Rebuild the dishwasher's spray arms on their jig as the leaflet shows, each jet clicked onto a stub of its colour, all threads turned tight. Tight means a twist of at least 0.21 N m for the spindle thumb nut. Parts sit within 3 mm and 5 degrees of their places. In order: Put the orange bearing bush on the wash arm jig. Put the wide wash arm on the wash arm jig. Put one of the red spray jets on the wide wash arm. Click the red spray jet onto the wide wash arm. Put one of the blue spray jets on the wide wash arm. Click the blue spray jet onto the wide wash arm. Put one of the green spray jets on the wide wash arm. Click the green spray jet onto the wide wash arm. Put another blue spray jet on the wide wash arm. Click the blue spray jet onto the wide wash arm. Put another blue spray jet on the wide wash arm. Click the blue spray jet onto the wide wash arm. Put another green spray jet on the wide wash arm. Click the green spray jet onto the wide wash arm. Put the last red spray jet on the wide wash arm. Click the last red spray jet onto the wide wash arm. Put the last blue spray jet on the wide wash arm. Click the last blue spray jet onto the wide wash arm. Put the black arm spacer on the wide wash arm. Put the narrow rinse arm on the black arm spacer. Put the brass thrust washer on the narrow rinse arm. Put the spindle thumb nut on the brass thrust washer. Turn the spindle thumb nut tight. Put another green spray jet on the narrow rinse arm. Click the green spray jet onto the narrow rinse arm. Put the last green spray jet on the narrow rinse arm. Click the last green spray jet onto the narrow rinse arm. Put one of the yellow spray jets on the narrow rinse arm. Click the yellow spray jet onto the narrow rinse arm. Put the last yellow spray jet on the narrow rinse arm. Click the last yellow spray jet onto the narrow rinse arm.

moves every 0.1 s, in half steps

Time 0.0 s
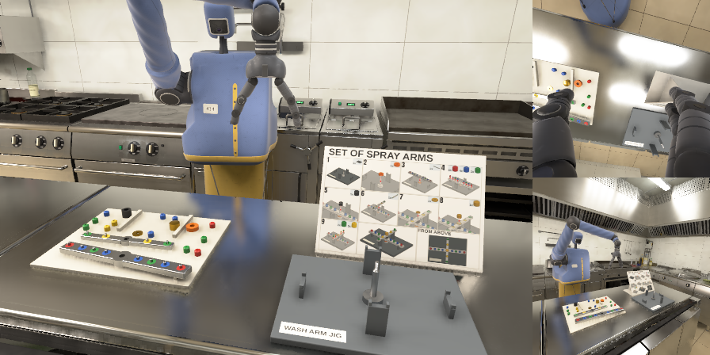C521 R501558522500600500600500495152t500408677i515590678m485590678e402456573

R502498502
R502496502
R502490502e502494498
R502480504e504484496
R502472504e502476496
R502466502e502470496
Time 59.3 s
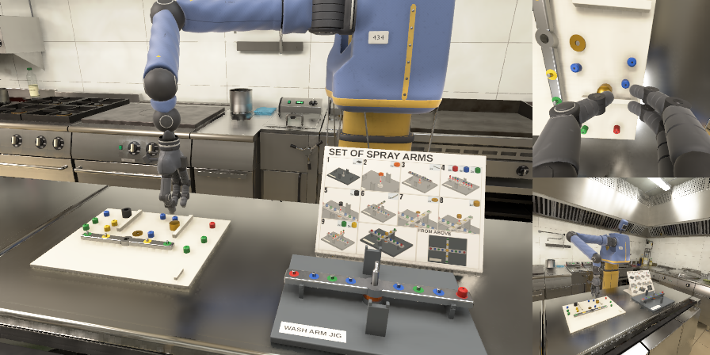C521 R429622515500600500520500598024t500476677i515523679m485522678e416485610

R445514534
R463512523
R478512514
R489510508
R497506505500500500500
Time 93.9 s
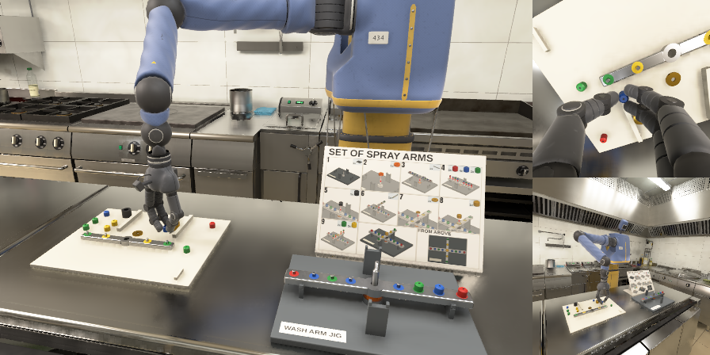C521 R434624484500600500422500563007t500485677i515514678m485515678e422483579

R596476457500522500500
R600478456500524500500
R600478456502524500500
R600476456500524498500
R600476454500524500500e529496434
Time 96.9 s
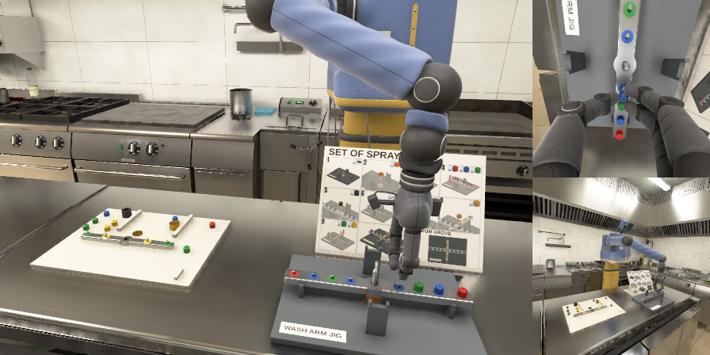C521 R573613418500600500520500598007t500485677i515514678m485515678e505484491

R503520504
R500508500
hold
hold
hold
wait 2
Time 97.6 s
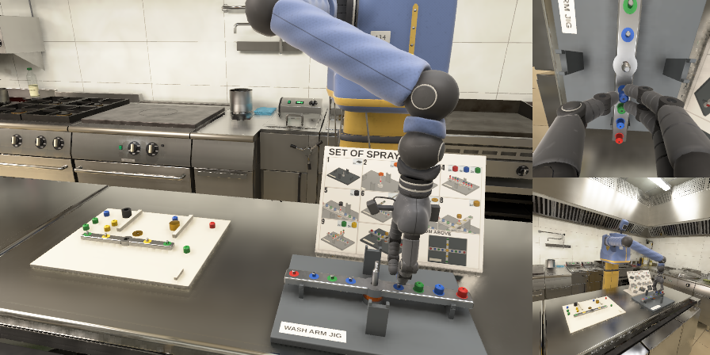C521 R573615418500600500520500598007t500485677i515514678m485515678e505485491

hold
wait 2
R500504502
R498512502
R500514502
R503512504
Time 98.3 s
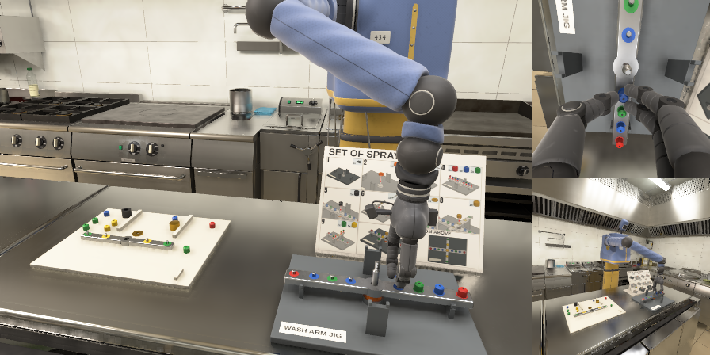C521 R573618418500600500520500598007t500485677i515514678m485515678e505487491

R503512504
R503512504
hold
hold
hold
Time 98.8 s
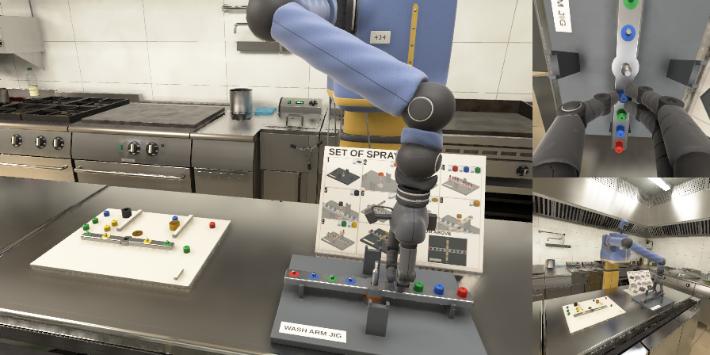C521 R573620418500600500520500598007t500485677i515514678m485515678e505489491

Rt500502499i500499500m500499500
R502494502t500499500i500499500m500499500
Rt500498500i500501500m500502500
R502492502t500497500i500503500m500503500
R502484502t500496500i500505500m500505500
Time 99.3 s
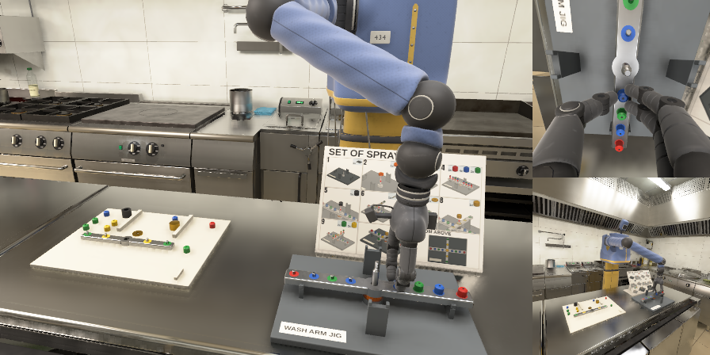C521 R573619418500600500520500598012t500482677i515515678m485517678e505488491

R503474504t500493500i500508500m500507500
R504472511m500504500
R506476521
R509486531
R510496535
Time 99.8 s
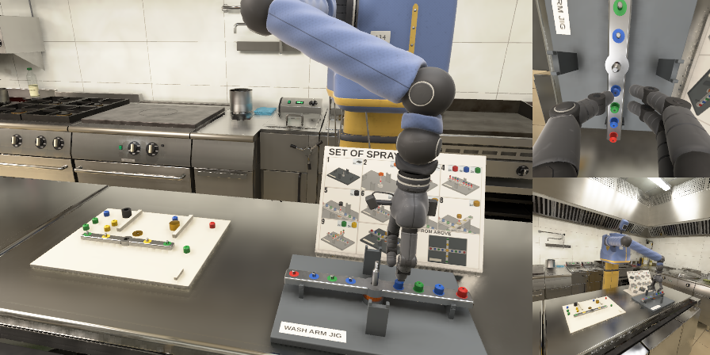C521 R574614423500600500520500598024t500476677i515522678m485522678e502485493

R508506525
R504512511
R503514504
R502514500
R502514500
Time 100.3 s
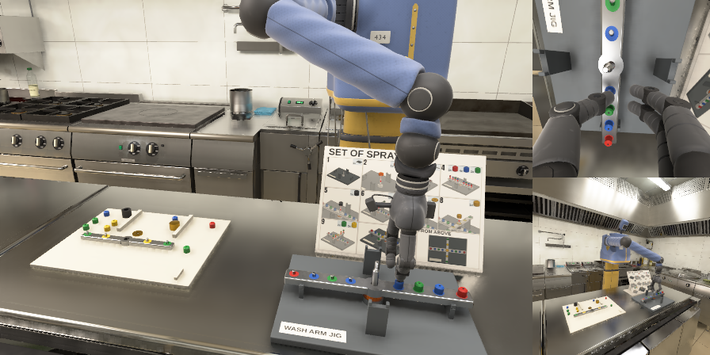C521 R574617424500600499520501598023t500477676i515523678m485522678e501487493

R502518502
hold
hold
Rt500496502
R503512506
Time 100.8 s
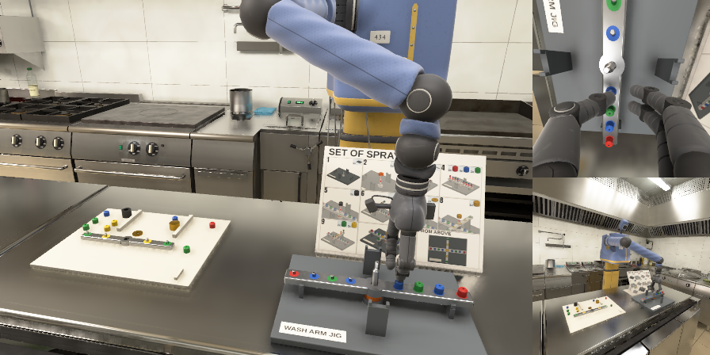C521 R574617424500600498520502598021t500479675i515523678m485522678e502487493

R503502506t500495503
R503490506t500494503
R501470504
R495450505t500497501e492468501
R476432516t500501499
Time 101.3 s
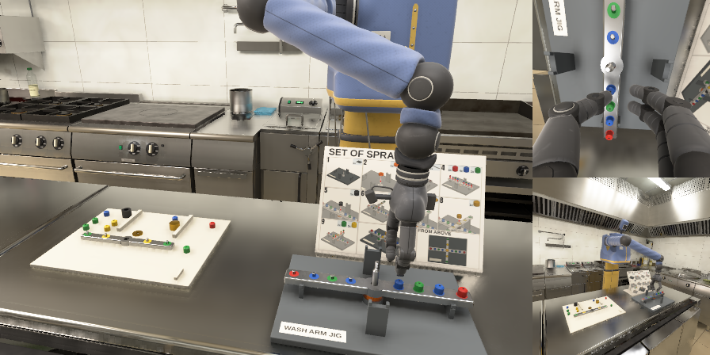C521 R573610425500600499520501598026t500473678i515523678m485522678e500484493

R454426528t500502499
R422446544502498500500t500502499
R394474555502496500500
R381498562502492500500e399490562
R381508562502490500500t500501500e404494566
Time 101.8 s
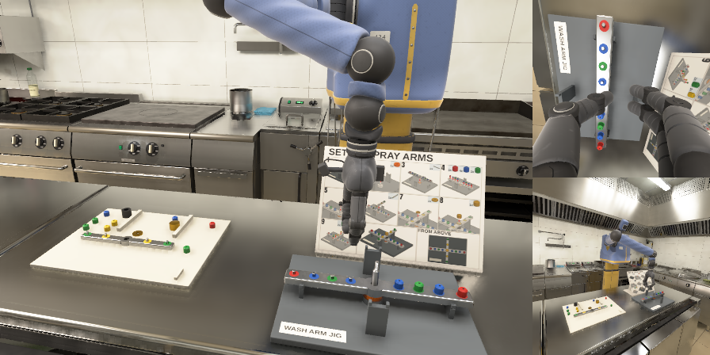C521 R548602438501600499516501599025t500475677i515523678m485522678e478475506

R383512563502490502500e412500566
R383514563500490502500e413500572
R383514563500490500500
R383510563500490500500
R381510564502490502500
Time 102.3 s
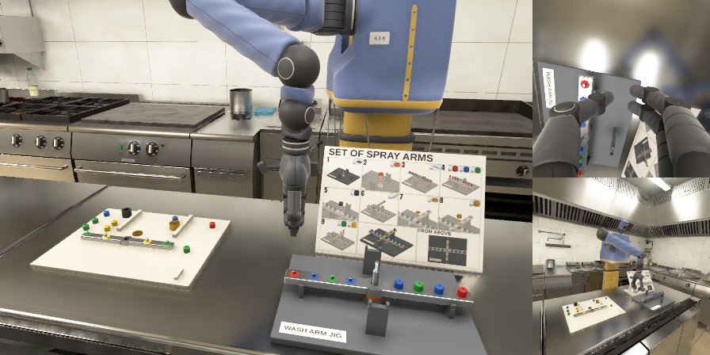C521 R515606454500600499506501600024t500476677i515523678m485522678e453475527

R381512564502490502500e429502583
R383514563500490500500e434502587
R383512563500490500500e437502590
R381512564500492502500
R383510561500492502500
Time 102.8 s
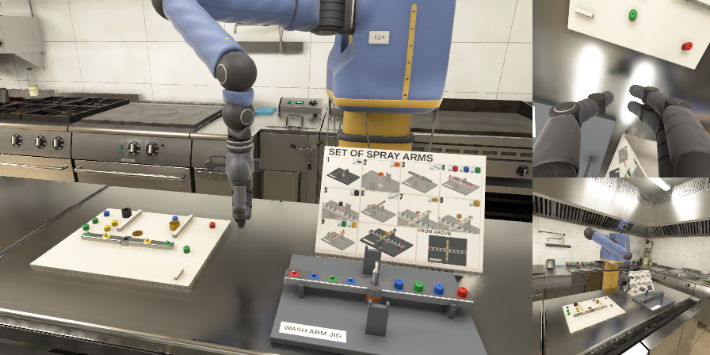C521 R486610469500600499498501600024t500476677i515523678m485522678e435475552

R383512563500490500500
R381510564500490500500e459508588
R381512564500490502500e463512588
R383512561500490502500e464530594
R383512563500490500500e469530591
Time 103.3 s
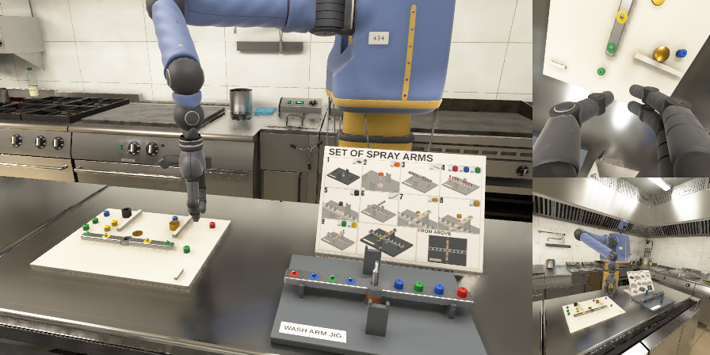C521 R450614487500600500488500599024t500476677i515523678m485522678e423479578

R383512563500490500500
R383510561500490502500
R383512563500492502500
R383510563500492502500
R381510564500490502500e489506555
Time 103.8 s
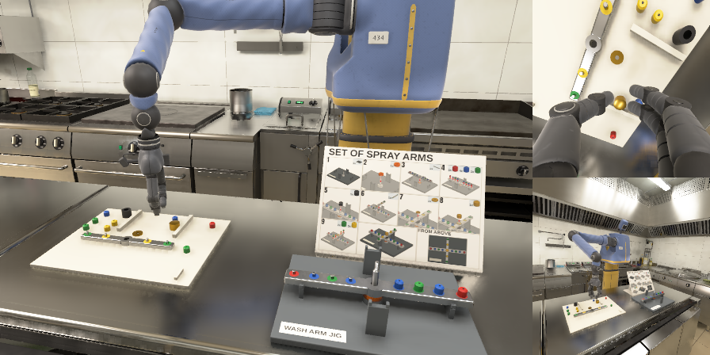C521 R417618504501600500479500598024t500476677i515523678m485522678e417483600

R381510562500490502500e493504542
R383510561500490502500e498506535
R385512563500490502500
R389512560498490502500
R400512554498494502500
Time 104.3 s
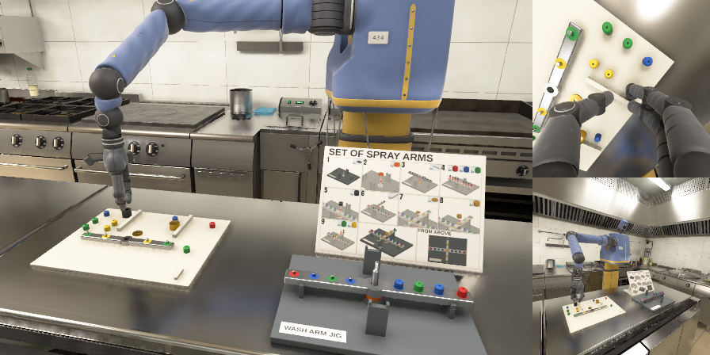C521 R385622520500600500470500595024t500476677i515523678m485522678e416484612

R417510545500496502500
R438510531
R461510521
R478510514
R488510510
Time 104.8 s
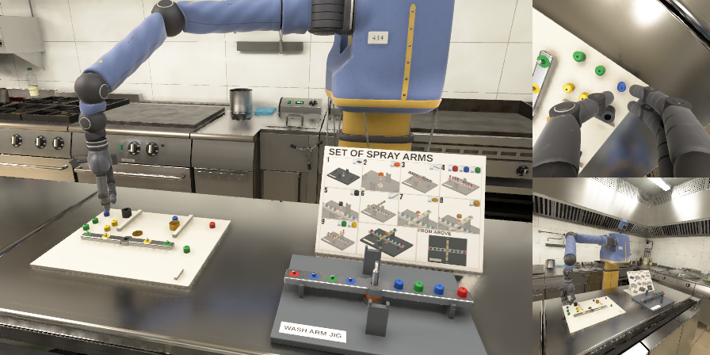C521 R372626526500600500469500595024t500476677i515523678m485522678e416486613

hold
hold
hold
hold
hold
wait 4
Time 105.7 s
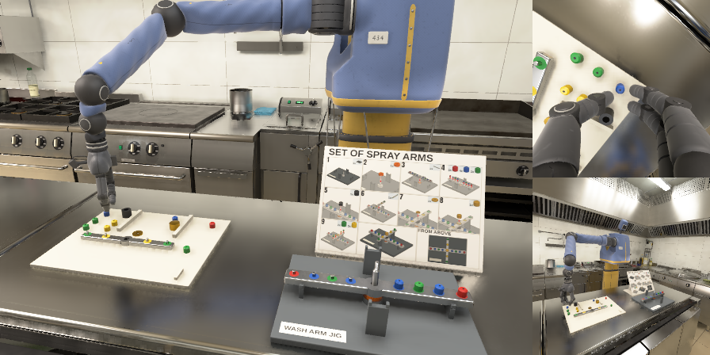C521 R371627527500600500469500595024t500476677i515523678m485522678e416486612

R499502496500494500500
R496510490500490500500
R498516490500492500500
R499520496
R500518502e502520479
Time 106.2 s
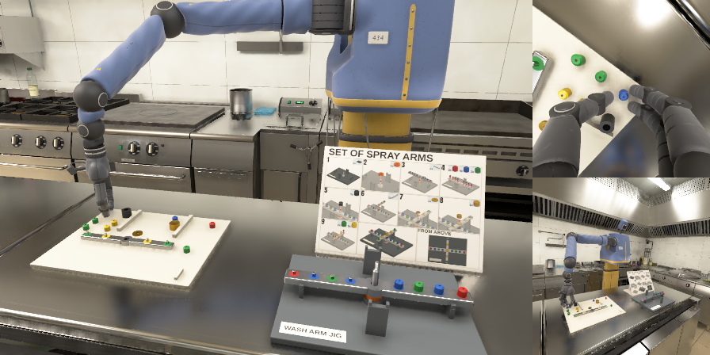C521 R370632525500600500464500593024t500476677i515523678m485522678e416487608

R503512504e502522486
Re502510486
hold
hold
hold
Rt500505500i500495500m500496500
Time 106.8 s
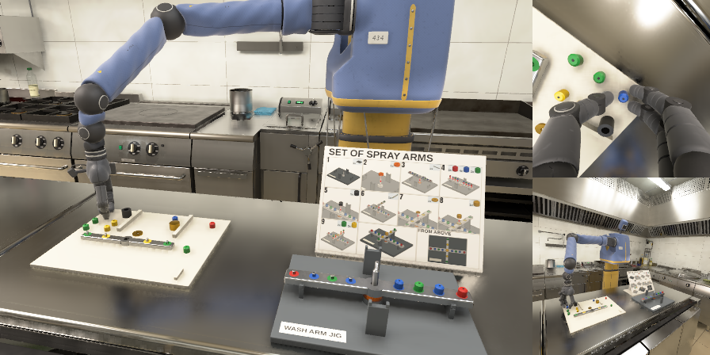C521 R370633525500600500464500593024t500476677i515523678m485522678e416489608

Ri500494500m500495500
R502496502t500505500m500495500
Rt500505500i500494500m500495500
Rt500505500i500494500m500495500
Rt500501500i500498500m500499500
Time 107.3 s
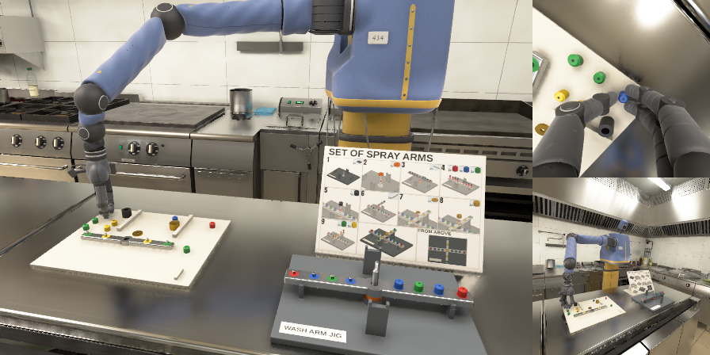C521 R370633525500600500464500593010t500483677i515515678m485516678e416489608

Rt500502499i500499499m500499499
Rt500503499i500498499m500498499
hold
hold
R504486501
